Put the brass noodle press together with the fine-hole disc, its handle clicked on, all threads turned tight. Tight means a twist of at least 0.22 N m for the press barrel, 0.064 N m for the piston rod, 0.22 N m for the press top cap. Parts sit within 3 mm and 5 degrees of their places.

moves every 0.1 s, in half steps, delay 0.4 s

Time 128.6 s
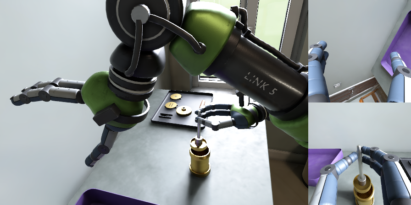C531 R525597377402509518518500598005t500489645i512511646m488510647e662558396 L458552316412546514545589492126t500575645i512426647m488426647e574552297

hold
hold
R506500501500502498500
R506504501501502496500
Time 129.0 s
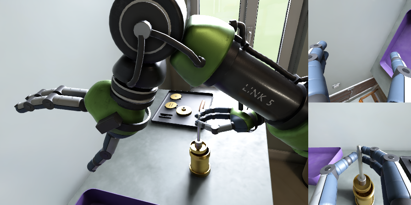C531 R525599377402509518518500598005t500489645i512511646m488510647e662562396 L458554316412546514545589492126t500575645i512426647m488426647e573555297

R506510501
R504516501
R504522501
R502528500
R502542500
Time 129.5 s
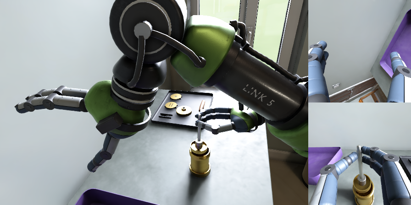C531 R525600377402510518518499598005t500489645i512511646m488510647e662562396 L458554316412546514545589492126t500575645i512426647m488426647e574555297

R502554500
R502564498
R502568498
R502568498
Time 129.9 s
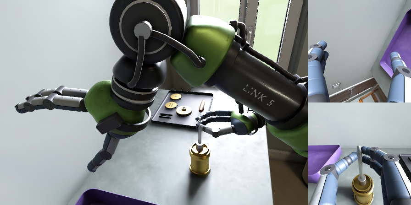C531 R525603377402511518518499598005t500489645i512511646m488510647e661562396 L458554316412546514545589492126t500575645i512426647m488426647e574555297

R502568500
R502552500
R502536500
R502520500
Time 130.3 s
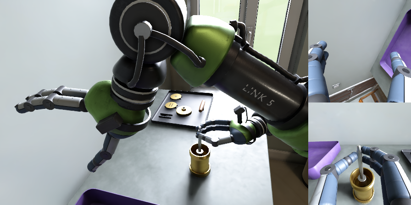C531 R525613377402511518518499598005t500489645i512511646m488510647e657563395 L458554316412546514545589492126t500575645i512426647m488426647e574555297

R504512501
hold
hold
hold
